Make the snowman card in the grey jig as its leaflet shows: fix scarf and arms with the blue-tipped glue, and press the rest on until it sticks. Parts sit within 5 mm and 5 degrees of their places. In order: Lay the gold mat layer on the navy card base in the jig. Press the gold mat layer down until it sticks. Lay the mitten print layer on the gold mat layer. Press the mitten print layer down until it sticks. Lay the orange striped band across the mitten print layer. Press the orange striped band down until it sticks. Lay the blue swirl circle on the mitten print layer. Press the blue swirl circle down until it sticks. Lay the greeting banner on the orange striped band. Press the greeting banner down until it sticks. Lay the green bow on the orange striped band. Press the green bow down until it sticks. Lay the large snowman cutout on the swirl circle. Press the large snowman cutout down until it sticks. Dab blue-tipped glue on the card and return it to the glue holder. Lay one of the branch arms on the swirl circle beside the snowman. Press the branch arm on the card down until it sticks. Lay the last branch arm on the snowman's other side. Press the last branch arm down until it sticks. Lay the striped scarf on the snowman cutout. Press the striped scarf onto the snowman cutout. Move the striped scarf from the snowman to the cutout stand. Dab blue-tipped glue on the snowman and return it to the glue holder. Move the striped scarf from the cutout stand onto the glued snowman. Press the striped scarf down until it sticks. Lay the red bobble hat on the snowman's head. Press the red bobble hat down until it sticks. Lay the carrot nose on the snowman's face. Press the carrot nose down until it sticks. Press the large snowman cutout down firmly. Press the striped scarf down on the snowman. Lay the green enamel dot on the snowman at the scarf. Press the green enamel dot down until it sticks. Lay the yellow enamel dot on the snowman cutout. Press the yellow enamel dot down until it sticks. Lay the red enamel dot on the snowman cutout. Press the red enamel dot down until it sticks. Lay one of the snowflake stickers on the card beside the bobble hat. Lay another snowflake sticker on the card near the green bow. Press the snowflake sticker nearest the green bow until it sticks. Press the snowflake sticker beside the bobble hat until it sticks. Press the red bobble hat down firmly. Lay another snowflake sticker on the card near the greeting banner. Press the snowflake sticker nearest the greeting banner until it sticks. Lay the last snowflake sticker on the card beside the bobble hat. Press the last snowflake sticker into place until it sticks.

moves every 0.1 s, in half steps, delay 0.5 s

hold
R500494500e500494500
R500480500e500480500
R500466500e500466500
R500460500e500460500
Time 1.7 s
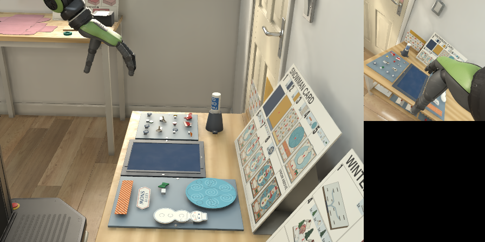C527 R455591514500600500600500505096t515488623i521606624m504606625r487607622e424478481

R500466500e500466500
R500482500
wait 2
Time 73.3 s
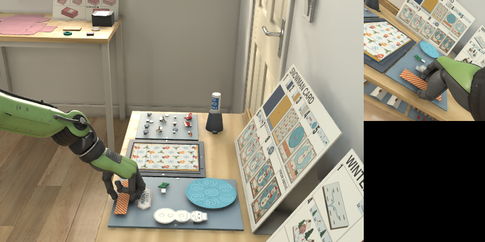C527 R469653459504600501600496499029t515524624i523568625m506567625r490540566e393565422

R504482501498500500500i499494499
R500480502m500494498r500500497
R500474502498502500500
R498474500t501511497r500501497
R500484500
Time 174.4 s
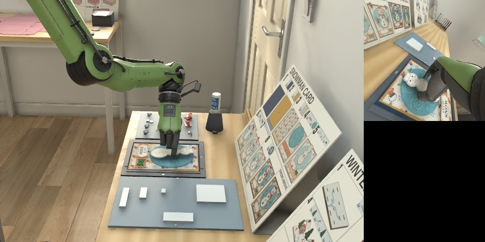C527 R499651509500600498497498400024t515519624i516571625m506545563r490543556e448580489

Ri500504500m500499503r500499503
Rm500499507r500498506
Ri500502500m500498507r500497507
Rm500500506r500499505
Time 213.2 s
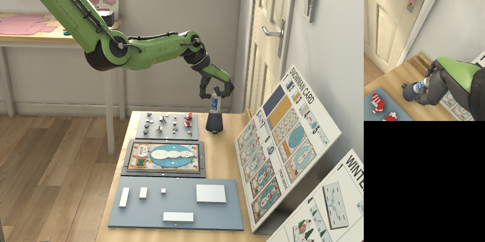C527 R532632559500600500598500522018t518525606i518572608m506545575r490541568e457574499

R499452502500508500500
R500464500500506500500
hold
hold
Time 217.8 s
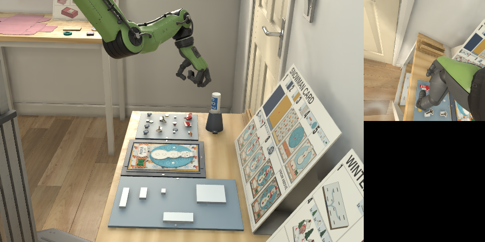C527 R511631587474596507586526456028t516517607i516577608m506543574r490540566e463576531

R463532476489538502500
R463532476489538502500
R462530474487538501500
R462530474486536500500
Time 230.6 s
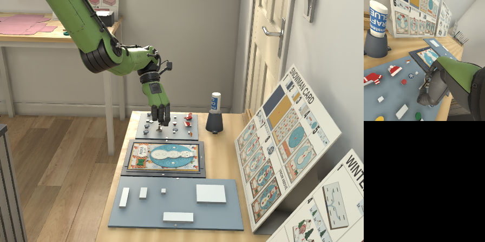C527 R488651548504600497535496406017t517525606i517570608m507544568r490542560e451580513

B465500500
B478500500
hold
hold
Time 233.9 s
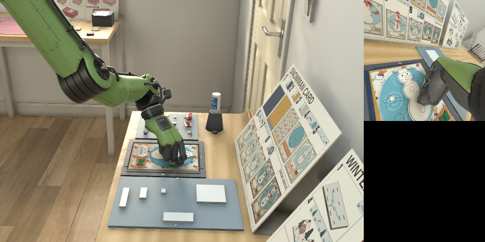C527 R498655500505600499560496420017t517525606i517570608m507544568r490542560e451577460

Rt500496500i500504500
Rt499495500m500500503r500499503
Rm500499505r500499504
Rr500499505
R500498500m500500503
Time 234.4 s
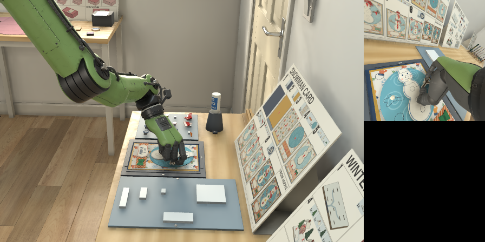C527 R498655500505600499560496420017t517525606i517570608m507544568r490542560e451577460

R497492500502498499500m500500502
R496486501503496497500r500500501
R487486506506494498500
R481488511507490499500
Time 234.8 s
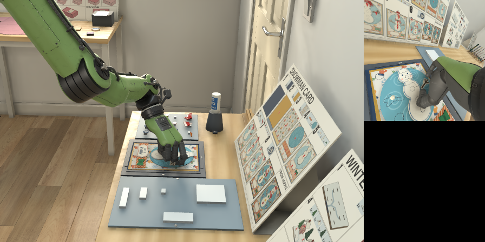C527 R498655500505600499560496420024t516520606i517574608m507543571r490541563e451577460

R474490512508488501500
R476490512508490501500
R484496509506494500500
hold
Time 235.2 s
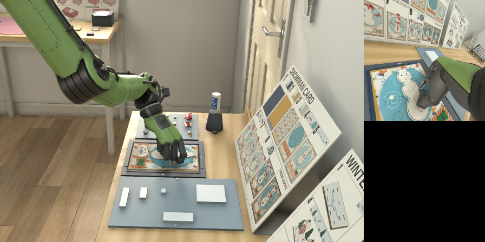C527 R497653500506600501562497421024t516519606i517574608m507543574r490540566e451577458

hold
hold
R503512503501502502500
R506522508500502503500
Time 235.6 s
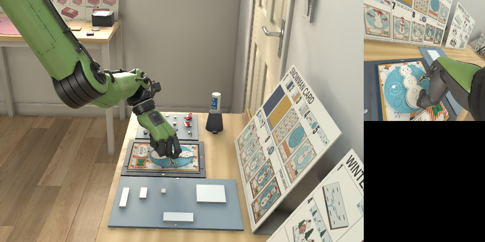C527 R493651503506600507567501426024t516519606i517574608m507543574r490540566e450577453

R506524508500502503500
R504518505500502503500
R500514500
R500512500501502502500i499501500
hold
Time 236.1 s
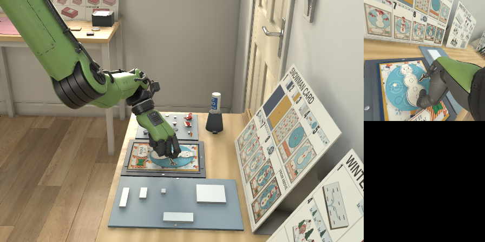C527 R493652503505600507567502426024t516519606i517574608m507543574r490540566e450577453

Ri499502502
hold
Rt501499501
hold
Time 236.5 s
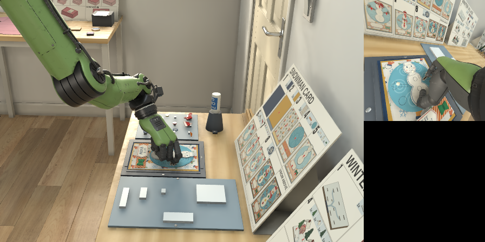C527 R494655504503600507566503425024t516519606i517573607m507543574r490540566e449578457

Ri499502503
Rt502499501
Ri499502504
R500510500
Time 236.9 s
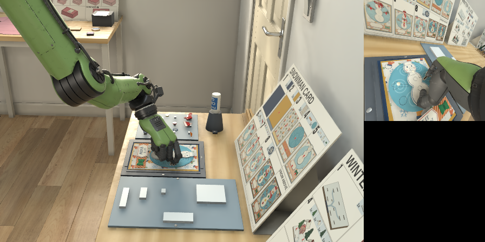C527 R494656504504600507566503425024t516520606i517574606m507543574r490540566e449578457

Rt501499501
Ri499503504
hold
R498508501t500498501i499506504
R494488502502500499500
R487470506502502496500i498507503
R472468516503514497500t499500499i499503500
R454480526501528502500i500498497
R442490534498534504500i501496497
R439492536497534505500
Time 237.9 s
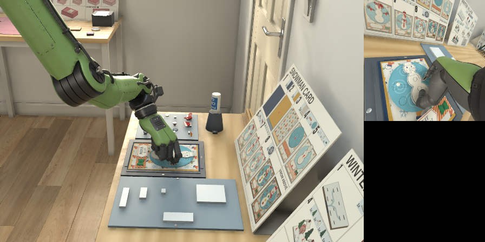C527 R494655505504600507566503425026t517518607i516574608m507543574r490540566e449578457

R441496535495534507500
R439500534494534505500
R436504536492534506500
R435506537491534505500
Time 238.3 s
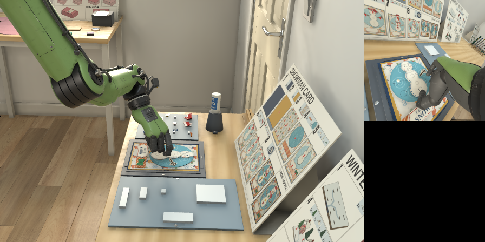C527 R487650508506600508556503417028t516518606i516578609m506543574r490540566e448579458

R442506537491528505500
R454506529491520505500
R473504515494512502500
hold
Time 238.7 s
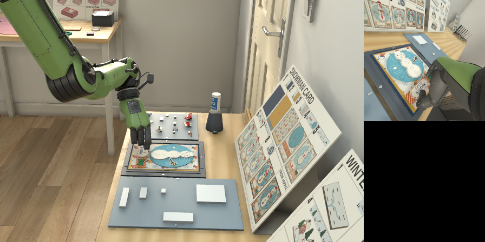C527 R475649515503600503534502406027t516518606i516576608m507543574r490540566e441581469

hold
hold
R500500503
hold
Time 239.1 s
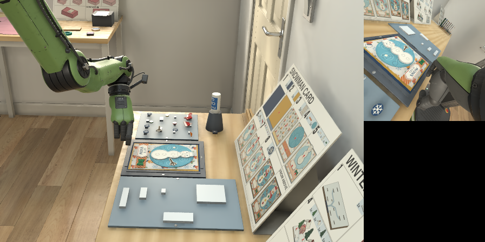C527 R464650521500600497516497401027t516518606i516576608m506543574r490540566e435581482

B503500498
B514500494
R500500500 B528500487
B543499480
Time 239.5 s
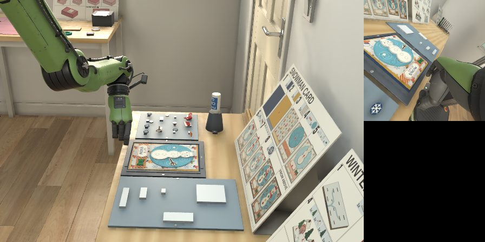C527 R463651521500600497515497401027t516518606i516576608m507543574r490540566e435581483

B553499475
B561499473
B563498472
B562498470
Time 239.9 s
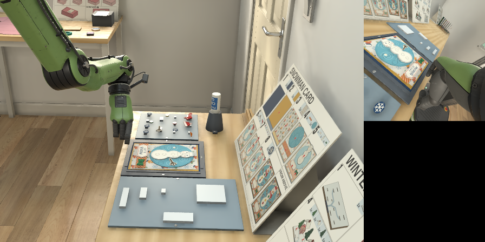C527 R464650523500600497514497401027t516518606i516576608m507543574r490540566e435581485

B556499474
B546499481
B532499485
B517500492
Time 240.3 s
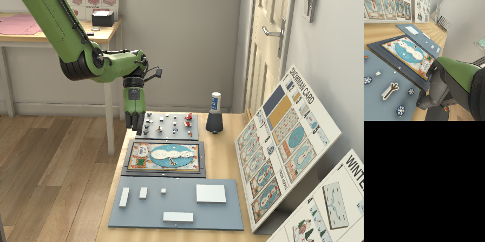C527 R473651539500600497507497400027t516518606i516576608m507543574r490540566e441581500

hold
hold
hold
hold
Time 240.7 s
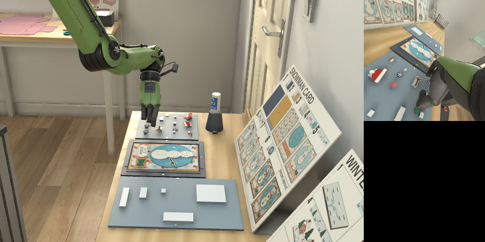C527 R483651552499600496500496400027t516518606i516576608m507543574r490540566e449581517

hold
hold
hold
hold
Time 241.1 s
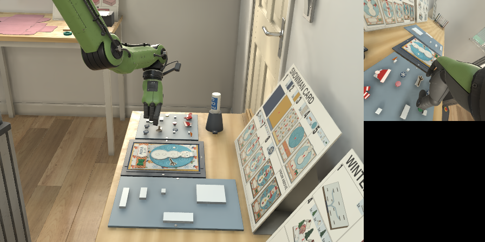C527 R484650553500600497499497400027t516518606i516576608m507543574r490540566e450581520

hold
hold
hold
hold
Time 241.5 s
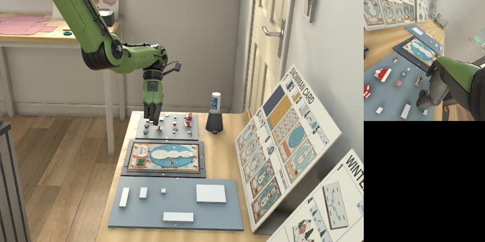C527 R484651553500600497500497400027t516518606i516576608m507543574r490540566e450581520

R506508490
R510518482500498497500
R510522482
R506520490500498500500
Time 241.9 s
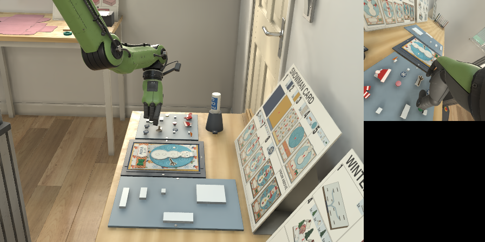C527 R484651553500600497500497400027t516518606i516576608m507543574r490540566e450581520

R502516494
R500512500
R499506502500500500500
hold
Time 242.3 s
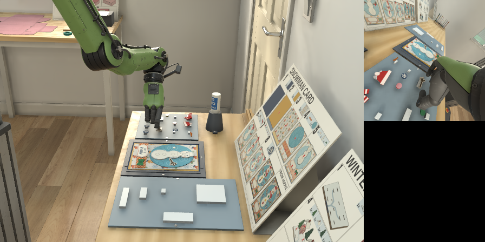C527 R486653551500600497500497400027t516518606i516576608m507543574r490540566e451581519

R500500500
hold
Rt500504500i500496500
Rt501505500i501495500
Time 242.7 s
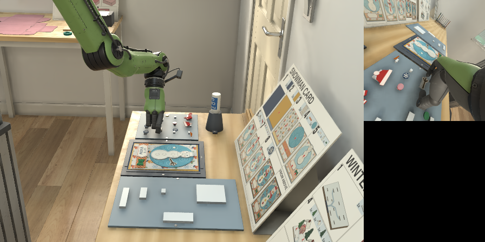C527 R486656550500600497501497400027t516518606i516576608m507543574r490540566e451581519

Ri501495500
Ri501495500
Rt500499500i499500500
Ri500498499m500500499r500500499
R500500500t499501499i500497498m500500497r500500497
R500492500i501495499
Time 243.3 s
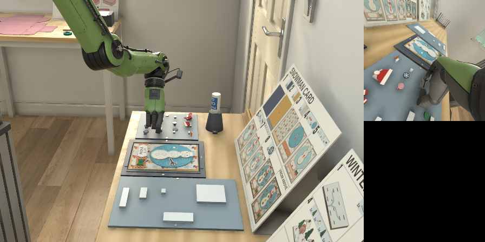C527 R486656550500600497501497400021t516521606i517572608m507543574r490540566e451581520

R500484500t500503499m500500497r500500497
R500476500500500497500m500500497r500500497
R498474499t501503500i500498500m500500497
R498480499t501502501i500498501m500500505r500500504
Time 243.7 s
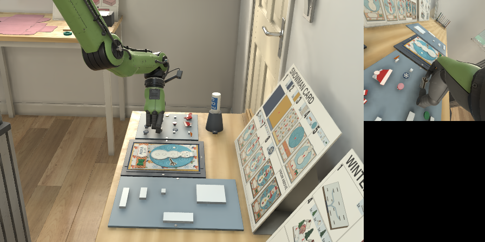C527 R486656550500600497501497400021t517521606i517570607m507543573r490540565e451581520

Rt501504501i500496501
Rt500504501i500496501
R500500500500500500500t500505500i500495500
Rt500504500i500495500
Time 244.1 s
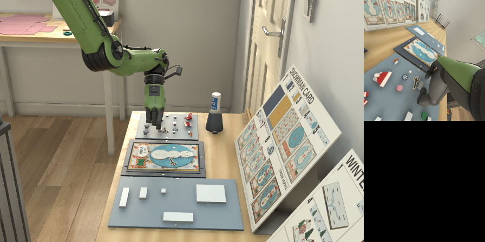C527 R486652550501600497501497400016t516524605i518566607m507543569r490540561e451581518

Rt500503500i500495500
Rt500503500i500495500
Rt500503500i500495500
Rt500504500i500495500
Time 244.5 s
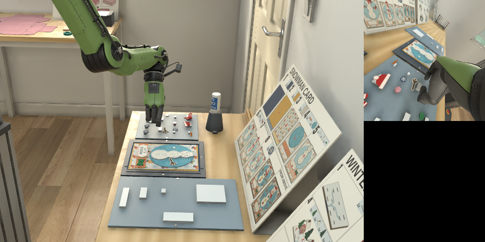C527 R486651550501600497501497400010t517528607i518562608m507543574r490540566e451582517

R499500502t500499500i499505500
R494500513500500503500t500489500i498517500
R489500525500502506500t498485501i498518499
R492500522i498515499
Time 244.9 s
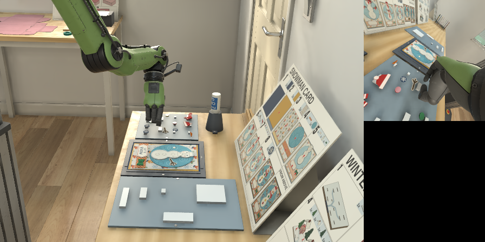C527 R486651550501600497501497400002t517532607i519556608m507543575r490540566e451582517

R497500510t499493500
Rt500497499
R500500500
Ri500501500
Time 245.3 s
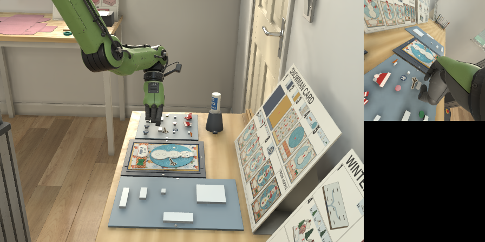C527 R485651551500600497501497400011t517528607i517565608m507543575r490540566e451582518

hold
hold
hold
R514500483500494500500
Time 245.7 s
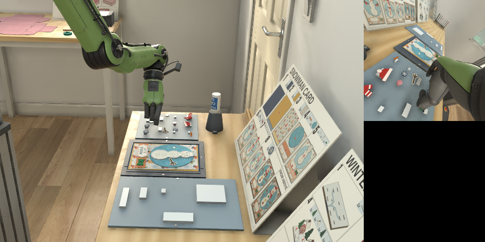C527 R485651554499600497500497400026t516518607i516575607m507543575r490540566e451581521

R530500468501488498500
R539500460500486497500
R534500463500488497500
R521500478500492500500
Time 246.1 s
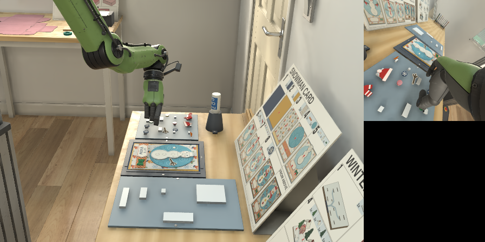C527 R485651554499600497500497400026t516518606i516576607m507543575r490540566e451581521

R506500492500496500500
hold
hold
B500500501
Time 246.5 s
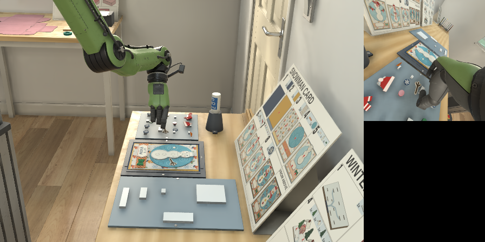C527 R491651548500600497508497400026t516518606i516576607m507543575r490540566e453581516

B500500510
B500500523
B500500530
B500500523
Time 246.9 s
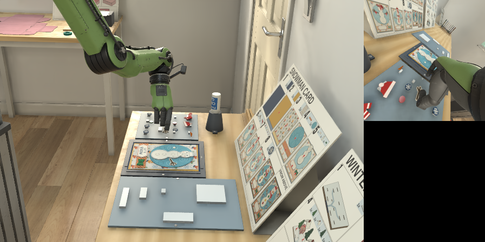C527 R492651546501600497510497401026t516518606i516576607m507543575r490540566e454581513

hold
hold
hold
hold
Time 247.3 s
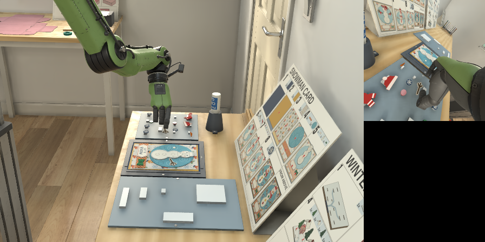C527 R490651550501600497514497401026t516518606i516576607m507543575r490540566e453581515

hold
hold
hold
hold
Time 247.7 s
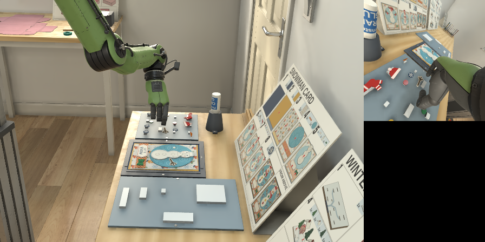C527 R489651554501600497517497402026t516518606i516576607m507543575r490540566e453581518

hold
hold
R506512491
R511522483
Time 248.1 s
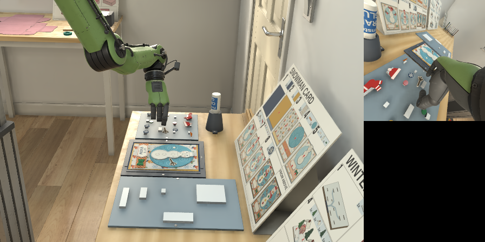C527 R489651554501600497517497401026t516518606i516576607m507543575r490540566e453581518

R511528480
R507524487
R503520494
R501512499
R500506500
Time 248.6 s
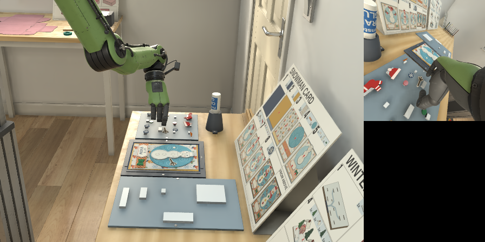C527 R489652553501600497517497401026t516518606i516576607m507543575r490540566e453581518

hold
hold
Rt501504500i500495500
hold
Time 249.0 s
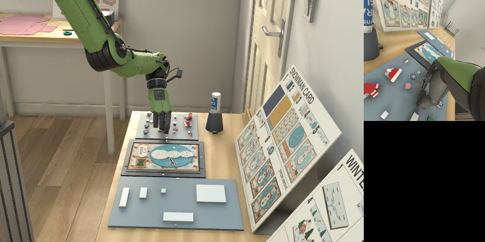C527 R491657550501600497517497401026t516518606i516576607m507543575r490540566e453581518

Rt501504500i501495500
Ri501495500
Ri500495500
Rt500498500i500499500m500500499
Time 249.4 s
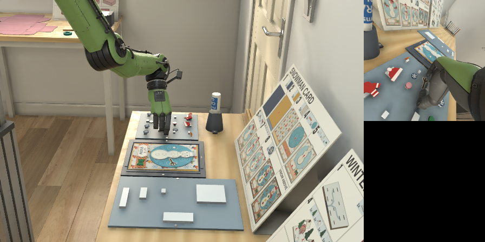C527 R491658550501600497517497401026t516519606i516576607m507543575r490540566e453581519

Rt500502499i501497498m500500497r500500498
Rt500504499i501496498r500500497
R500500500m500500497
Rt500504499i500494498m500500497r500500497
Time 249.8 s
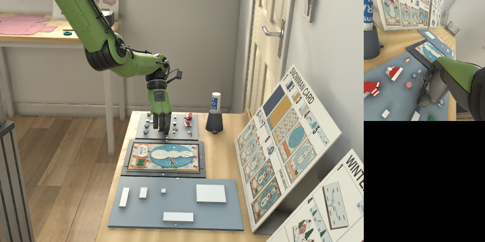C527 R491658551501600497517497401020t517522606i517571608m507543575r490540566e453581519

Rt500504499m500500497r500500497
Rm500500497
Rm500500497r500500497
R500498500t500503499i501495499m500500497
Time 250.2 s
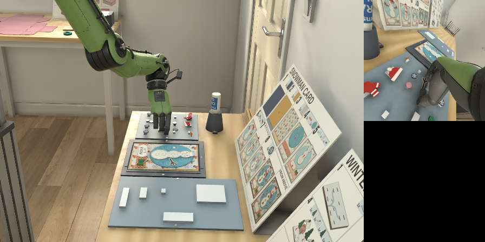C527 R491658550501600497517497401020t517522606i517570607m507543572r490540564e453581519

R501492499m500500497r500501498
R501486499499498499500t500502499m500501498
R501480499i501496499r500502499
R499476499500500497500m500500501r500501500
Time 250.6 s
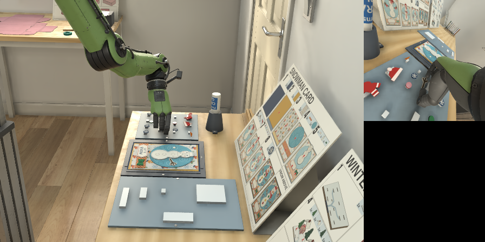C527 R491658550501600497517497401020t517522607i517570608m507544569r490540560e453581519

R499474499500500497500i500496499r500500501
R499478499500500497500m500500502
Rr500499502
Rt500501499
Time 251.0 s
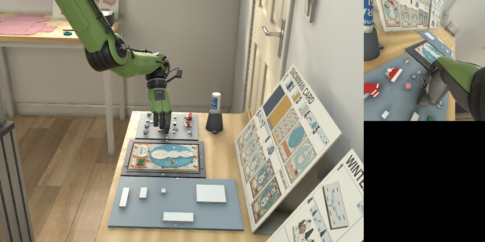C527 R491656550501600497517497402020t517522607i517570608m507544565r490541558e453581518

R500500500m500500501
hold
B497500503
Rt499501499 B488500511
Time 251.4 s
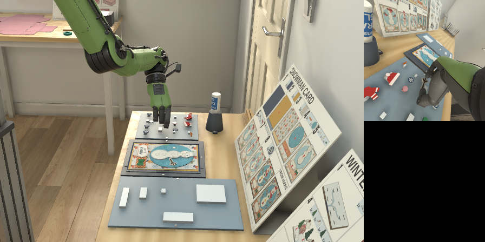C527 R491651550503600497518496402020t517522607i517570608m507544566r490542558e453581515

B474499522
B461499534
R497496494 B450498542
B441497549
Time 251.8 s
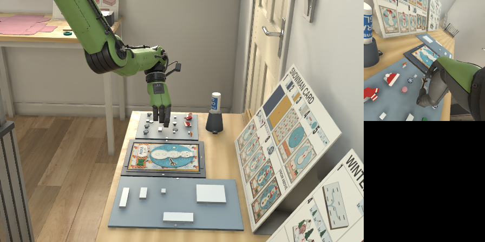C527 R491651550503600497518496402020t517522607i517570608m507544567r490541560e453581515

B436497554
R500500500 B434497555
B435497554
B439497551
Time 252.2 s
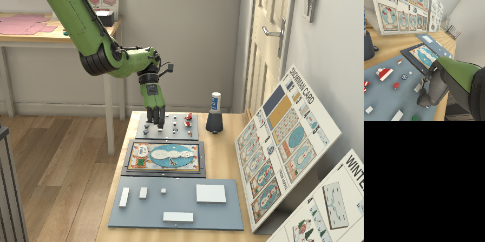C527 R485651547504600497524496403020t516522606i517570608m507544567r490541560e451581510

B446497545
B456498536
B469499525
B483499513
